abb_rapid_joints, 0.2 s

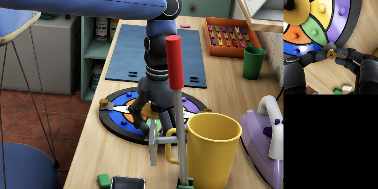R joints 104 62 -109 94 -83 6 155, 746 -548 863, -1 0 -100, 83 -56 -1, 26, tips 0 -24 158, 15 26 160, -15 24 160. Torso joints 611. Base. Camera 871 -1578 1522, -14 88 -46, 98 19 7
MoveAbsJ [104.0,62.4,-109.1,94.3,-83.1,5.9,155.5], vmax, fine, tool0;
g_MoveTo 26.5;
Set_thumb [0.0,-24.2,158.1];
Set_index [15.2,25.8,159.8];
Set_middle [-15.2,23.7,160.0];
Set_torso [610.7];
Set_base [0.0,0.0,0.0];

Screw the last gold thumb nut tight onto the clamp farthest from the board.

g_MoveTo 25.0;
Set_thumb [0.0,-24.8,158.8];
Set_index [15.2,22.8,159.8];
Set_middle [-15.2,22.6,159.6];
